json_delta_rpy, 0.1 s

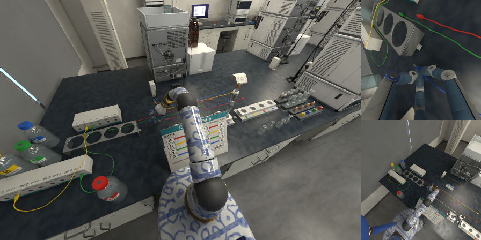R 658 106 105, 0 67 -74, 2 -74 -67, 1, tips 0 -4 140, 10 2 143, -10 2 143. Base. Camera 13 124 795, 62 -23 -75, -35 -94 0

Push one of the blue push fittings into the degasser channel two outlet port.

{"arm": {"position": {"x": 0.3, "y": -0.1, "z": -0.2}, "grip": 0.15}, "base": {"forward": -3.8, "left": 1.1, "turn_left": 0.0}}
